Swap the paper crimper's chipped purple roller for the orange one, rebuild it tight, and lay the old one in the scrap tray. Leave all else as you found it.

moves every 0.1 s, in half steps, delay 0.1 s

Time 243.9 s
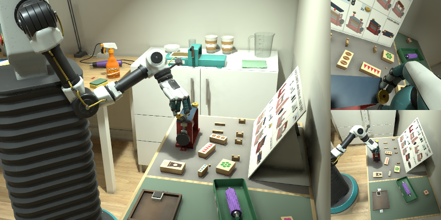C525 R506648562499600499575500434029t515524625i523568625m505567625r490542557l478542552e417632560

R497496501501386498500i500501501m501502500l501498505
R499496502500390500500r500499503l501499503
R499496502502392501500i500501500r500498504l501498503
R498496503502396501500l501499503
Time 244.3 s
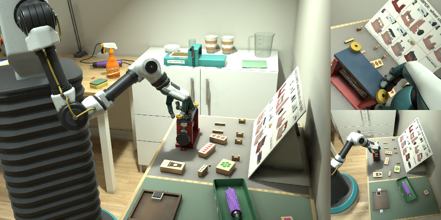C525 R506648562500600499600500508032t515523625i523570626m506570626r490541561l478540555e413632535

R496498502502396501500r500499503
R496498502502394501500r500500502l500500502
R499496502502392501500
R502496501503394502500r500501501l500500501
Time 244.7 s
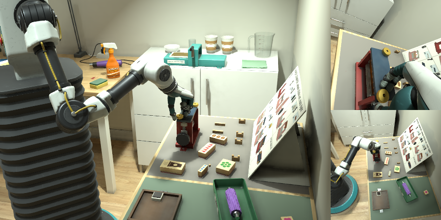C525 R506648562500600498568501573032t515523625i523570625m507570626r490539564l479539558e422620510

R502496501502390501500r500501501
R500496500502388501500
R499494502502398501500t500506500i500495500m500494500
R498494503501424503500
